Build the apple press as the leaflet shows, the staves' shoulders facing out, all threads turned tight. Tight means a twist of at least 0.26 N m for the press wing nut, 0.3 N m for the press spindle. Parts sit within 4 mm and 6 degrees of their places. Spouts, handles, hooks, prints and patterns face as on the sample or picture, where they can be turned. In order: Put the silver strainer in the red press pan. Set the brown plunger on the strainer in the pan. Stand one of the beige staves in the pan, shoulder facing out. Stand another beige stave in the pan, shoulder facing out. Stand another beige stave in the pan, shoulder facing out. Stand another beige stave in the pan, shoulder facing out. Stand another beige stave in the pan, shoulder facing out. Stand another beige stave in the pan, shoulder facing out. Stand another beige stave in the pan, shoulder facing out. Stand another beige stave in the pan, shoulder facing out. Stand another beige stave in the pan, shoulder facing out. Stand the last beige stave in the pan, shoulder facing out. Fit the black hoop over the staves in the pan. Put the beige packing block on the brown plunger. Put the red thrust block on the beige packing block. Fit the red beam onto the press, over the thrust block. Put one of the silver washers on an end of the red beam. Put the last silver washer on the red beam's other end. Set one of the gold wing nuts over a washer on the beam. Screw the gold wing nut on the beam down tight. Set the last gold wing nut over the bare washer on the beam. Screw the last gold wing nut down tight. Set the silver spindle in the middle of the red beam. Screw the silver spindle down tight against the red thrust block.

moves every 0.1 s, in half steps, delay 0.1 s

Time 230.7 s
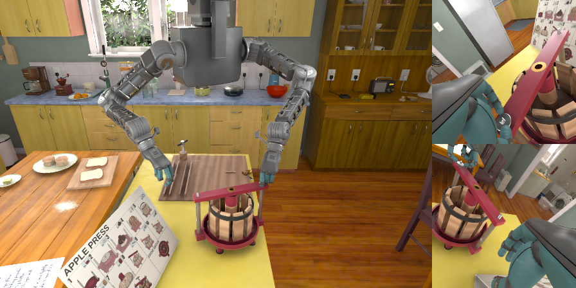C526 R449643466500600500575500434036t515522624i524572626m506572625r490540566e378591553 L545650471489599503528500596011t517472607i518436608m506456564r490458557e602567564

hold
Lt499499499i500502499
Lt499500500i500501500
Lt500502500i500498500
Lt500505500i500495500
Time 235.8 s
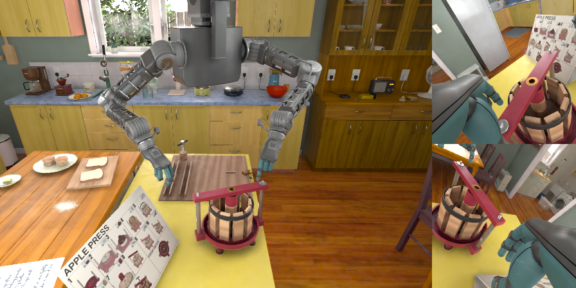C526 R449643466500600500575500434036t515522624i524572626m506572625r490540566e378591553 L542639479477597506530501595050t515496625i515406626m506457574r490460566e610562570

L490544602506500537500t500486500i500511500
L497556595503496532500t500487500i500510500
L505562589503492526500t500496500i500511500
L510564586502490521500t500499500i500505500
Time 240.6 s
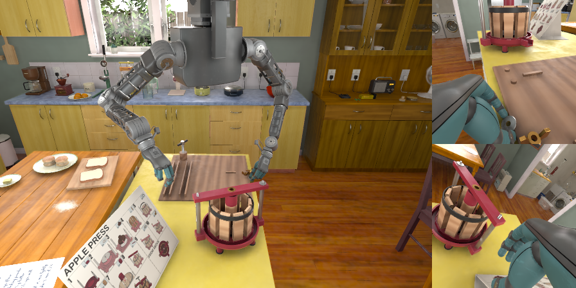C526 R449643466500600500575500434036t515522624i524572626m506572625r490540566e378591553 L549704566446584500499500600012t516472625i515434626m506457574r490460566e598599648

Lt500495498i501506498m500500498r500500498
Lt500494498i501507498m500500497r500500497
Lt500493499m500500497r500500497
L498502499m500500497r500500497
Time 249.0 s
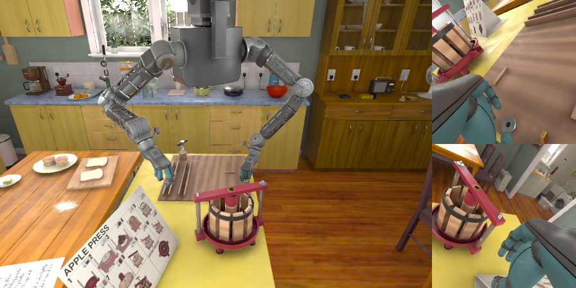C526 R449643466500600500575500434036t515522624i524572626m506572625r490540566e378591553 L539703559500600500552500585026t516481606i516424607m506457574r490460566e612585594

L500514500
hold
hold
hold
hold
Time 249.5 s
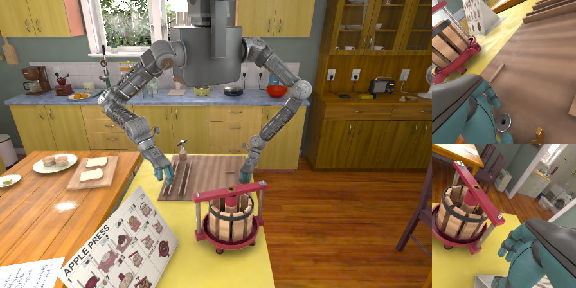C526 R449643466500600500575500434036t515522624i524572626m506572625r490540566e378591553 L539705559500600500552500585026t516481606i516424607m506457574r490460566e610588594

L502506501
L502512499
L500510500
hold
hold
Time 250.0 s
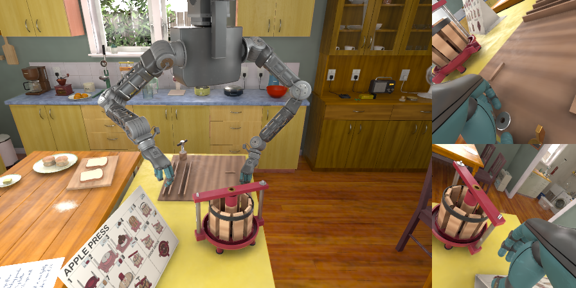C526 R449643466500600500575500434036t515522624i524572626m506572625r490540566e378591553 L539707559500600500552500585025t516481606i517425607m506457574r490460566e609589594

Lt501495500i500504501
hold
Li500504501
Li500504501
Li500504501
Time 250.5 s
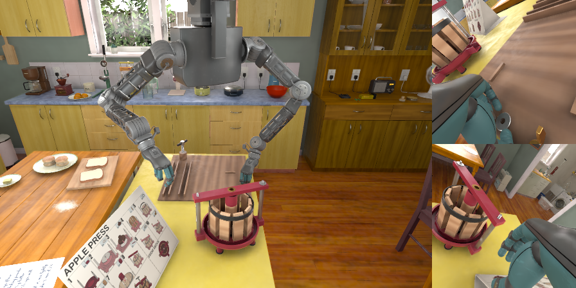C526 R449643466500600500575500434036t515522624i524572626m506572625r490540566e378591553 L539707558500600500552500585019t517477606i517429607m506457574r490460566e609589594

Lt500498500i500504501
Lt500497500i500504501
Lt501497500i501504501
Lt501497500i501504500
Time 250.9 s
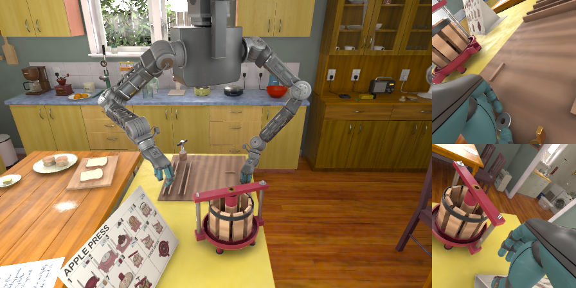C526 R449643466500600500575500434036t515522624i524572626m506572625r490540566e378591553 L539706558500600500552500585015t517475606i517433607m506457574r490460566e609589594

Lt500497500i500505500
Lt500500499i500501500m500500499r500500499
Lt500498499i500503499m500500497r500500497
L501500502
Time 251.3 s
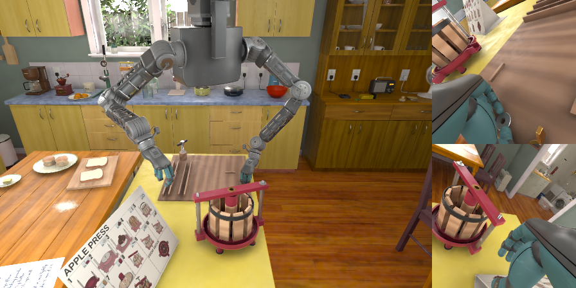C526 R449643466500600500575500434036t515522624i524572626m506572625r490540566e378591553 L539706558500600500552500585013t517474606i518435607m506457574r490460566e609589594

L501490502t500496499i500504499m500500497r500500497
L499484502i501505499m500500497r500500497
L500480500m500500497
L500484500t500496499m500500497r500500497
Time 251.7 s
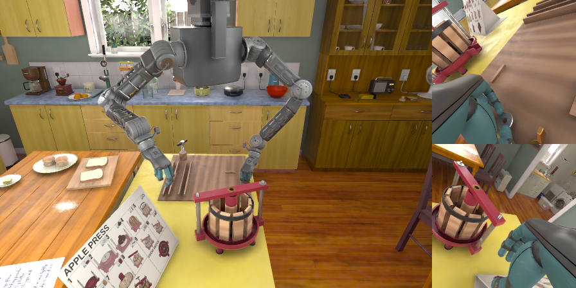C526 R449643466500600500575500434036t515522624i524572626m506572625r490540566e378591553 L539704559500600500552500585011t517472606i518436608m506457570r490460562e610587594

Lm500500497
Li501505498m500500497r500499498
Lr500499498
Lt500497498m500499498
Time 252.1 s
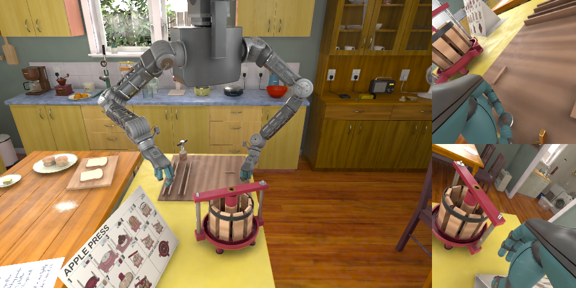C526 R449643466500600500575500434036t515522624i524572626m506572625r490540566e378591553 L539703559500600500552500585011t518472607i518436608m506456566r490459559e611586594

R500494500
R500484500
R500468500
R500446500
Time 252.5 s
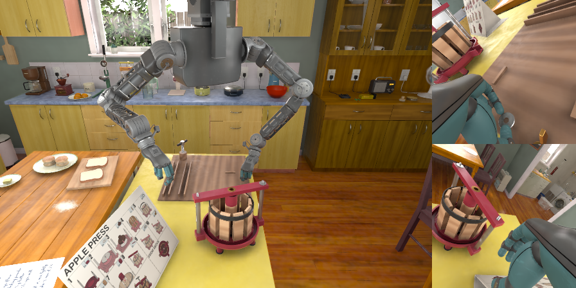C526 R449640466500600500575500434036t515522624i524572626m506572625r490540566e377591553 L539703559500600500552500585011t518472607i518436608m506455564r490459558e611586594

R500434500
R500432500
R499442502
R500458500
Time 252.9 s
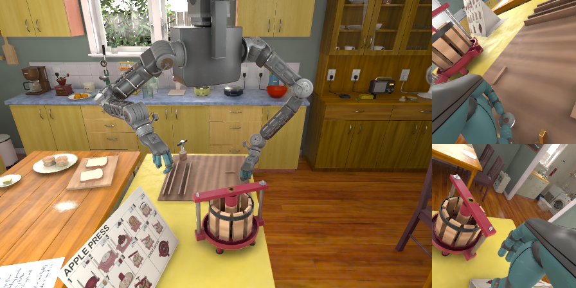C526 R449627466500600500575500434036t515522624i524572626m506572625r490540566e375588551 L539703559500600500552500585011t518472607i518436608m506455564r490459558e611586594

R500478500
hold
R500498500
hold
hold
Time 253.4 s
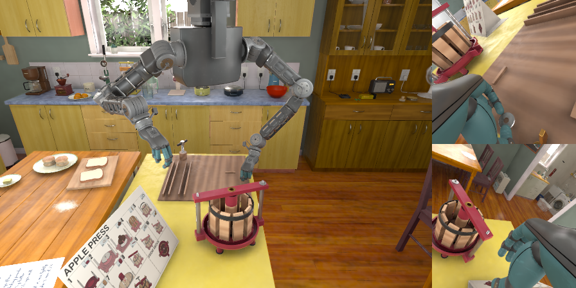C526 R449623466500600500575500434036t515522624i524572626m506572625r490540566e375587550 L539703559500600500552500585011t518472607i518436608m506455564r490459558e611586594

L492490498497502510500
L484480497496504522500
L481476501494506525500
L480476503495506524500
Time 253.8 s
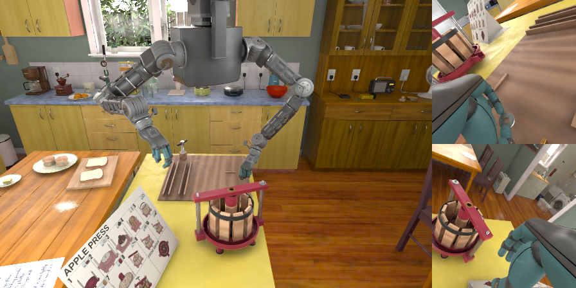C526 R449622466500600500575500434036t515522624i524572626m506572625r490540566e375587550 L536700558490599498553507584011t518472607i518436608m506455564r490459558e612586597

L480476503495506524500
L477474499494508525500
L479474500495508524500e485534606
L484476504499508518500e473540619
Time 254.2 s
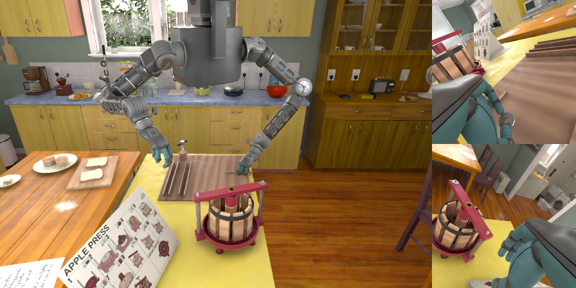C526 R449622466500600500575500434036t515522624i524572626m506572625r490540566e375587550 L531694558472596495555520581011t518472607i518436608m506455564r490459558e614589611

L496480507501508511500e467532605
L497476503500510508500
L494474500499510510500
L492474500500508513500
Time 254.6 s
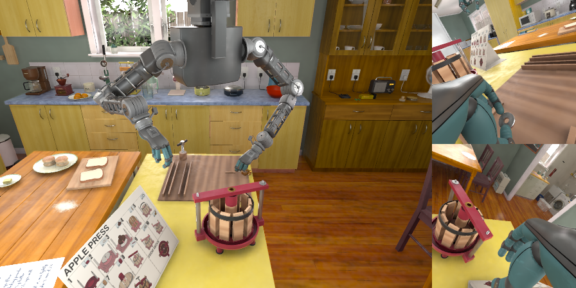C526 R449622466500600500575500434036t515522624i524572626m506572625r490540566e375586550 L529689560464593498559524577011t518472607i518436608m506455564r490459558e608595631

L491476502500508513500
L493474502500508506500
L501472502504506495500
L510470501504504487500e541462466
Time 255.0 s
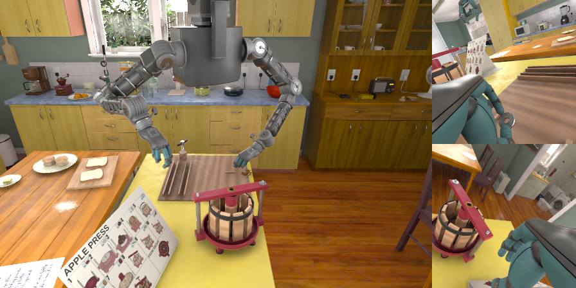C526 R449623466500600500575500434036t515522624i524572626m506572625r490540566e375586550 L528684561458591501562527574011t518472607i518436608m506455564r490459558e607595634

L510468501505502485500e534464477
L505468506506502485500
L510474501504496480500
L516480496501488475500
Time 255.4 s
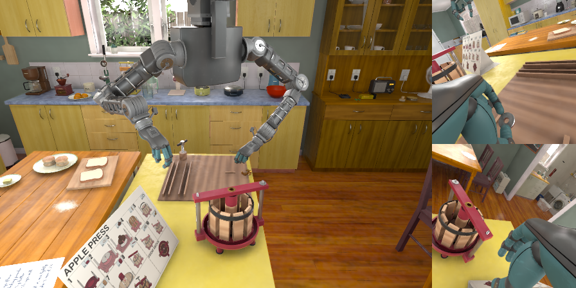C526 R449622466500600500575500434036t515522624i524572626m506572625r490540566e375587550 L530677561470595505566517573011t518472607i518436608m506455564r490459558e614588630

L520484496500486473500e469520562
L523486492500484473500e464524558
L521486492500484473500e465522548
L521488492497482474500
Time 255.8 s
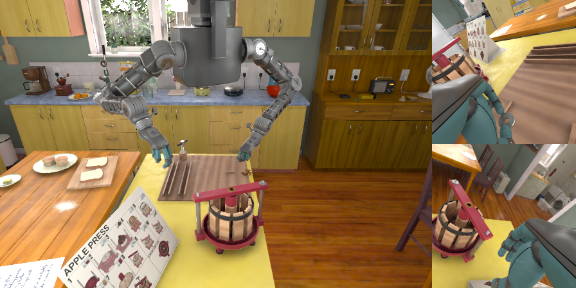C526 R449623466500600500575500434036t515522624i524572626m506572625r490540566e375587550 L536674560488599503559504581011t518472607i518436608m506455564r490459558e609591641

L517490493496484480500
L509494497
hold
R500500500 L500500500498500499500
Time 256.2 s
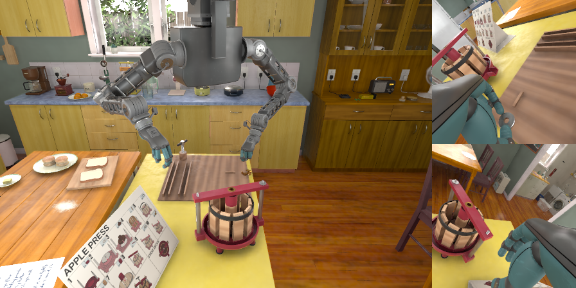C526 R449623466500600500575500434036t515522624i524572626m506572625r490540566e375587550 L539672559499600501552500585011t518472607i518436608m506455564r490459558e604594647

hold
hold
B500500499
B500500493
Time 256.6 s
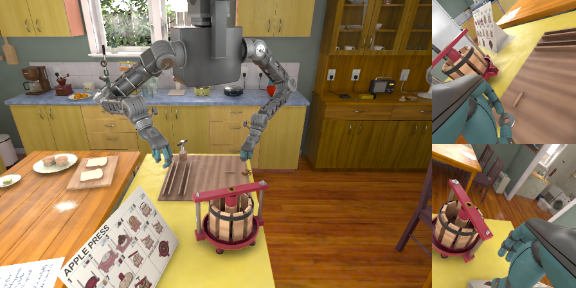C526 R449623466500600500575500434036t515522624i524572626m506572625r490540566e375587550 L539672559499600500552500585011t518472607i518436608m506455564r490459558e604594647

B500500483
B500500473
B500500464
B500500455
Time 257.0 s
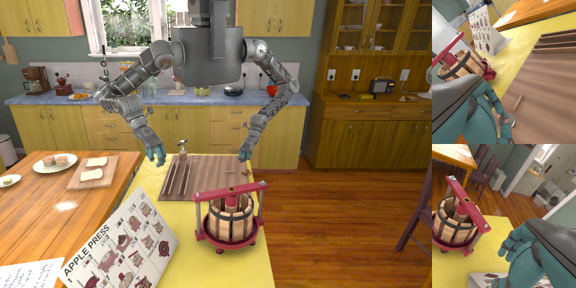C526 R441623469500600500571500430036t515522624i524572626m506572625r490540566e373587555 L536672556499600500557500582011t518472607i518436608m506455564r490459558e606594642

B500500447
B500500440
B500500434
B500500428
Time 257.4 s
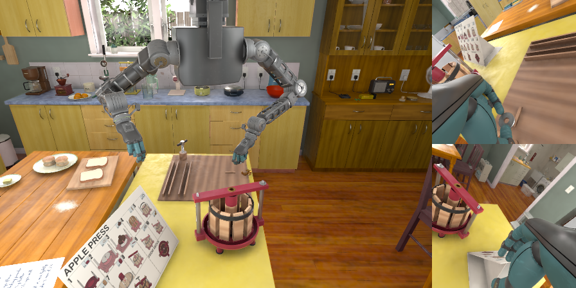C526 R421623478500600500559500419036t515522624i524572626m506572625r490540566e367587574 L529672549499600500570500572011t518472607i518436608m506455564r490459558e611594624

B500500424
B500500421
B500500419
B500500418
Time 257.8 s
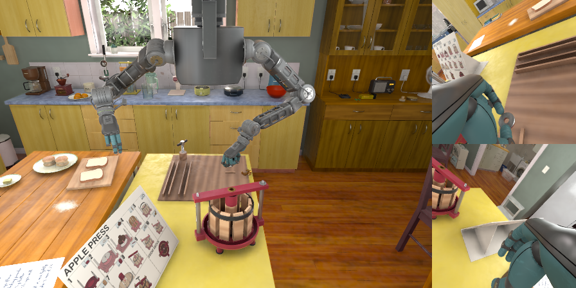C526 R395623497500600500538500408036t515522624i524572626m506572625r490540566e365587602 L516672541500600500584500554011t518472607i518436608m506455564r490459558e614594596

B500500419
B500500422
B500500425
B500500429
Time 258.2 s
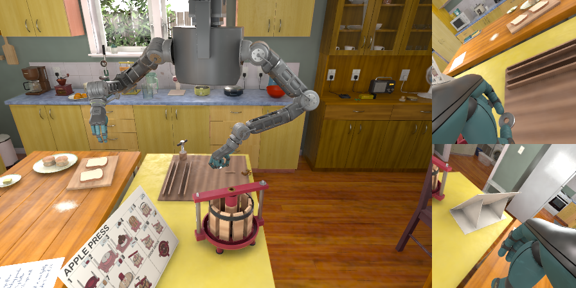C526 R373623523500600500515499401036t515522624i524572626m506572625r490540566e369587632 L502672537500600501595500532011t518472607i518436608m506455564r490459558e609594567

B500500434
B500500440
B500500447
B500500456
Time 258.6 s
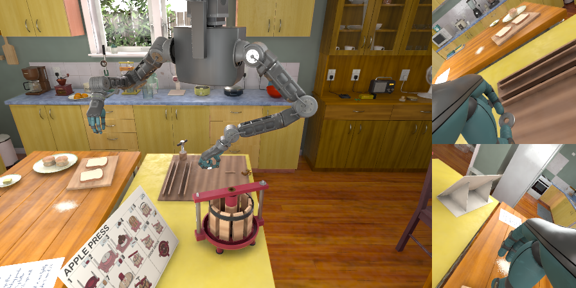C526 R361623547500600500496500400036t515522624i524572626m506572625r490540566e378587656 L489672536500600501599500513011t518472607i518436608m506455564r490459558e600594543

B500500465
B500500474
B500500484
hold
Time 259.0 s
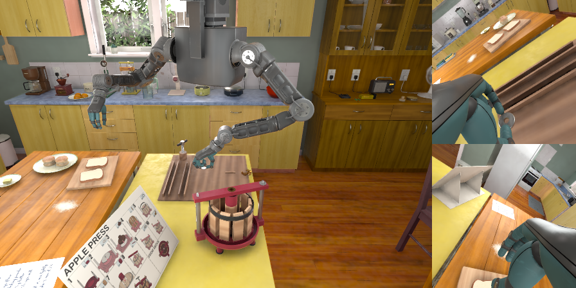C526 R356623560500600500486500401036t515522624i524572626m506572625r490540566e385587668 L483672536500600501600500504011t518472607i518436608m506455564r490459558e593594531

hold
hold
hold
hold
L500494487500496500500
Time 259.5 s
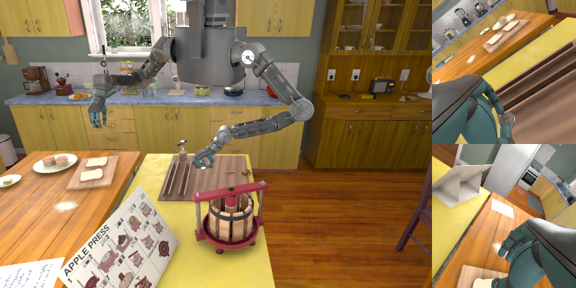C526 R356623560500600500486500401036t515522624i524572626m506572625r490540566e386587669 L483672536500600501600500503011t518472607i518436608m506455564r490459558e593594530

L500488472500490500500
L499480446500482500500
L499472425500476500500
L498462405500468500500
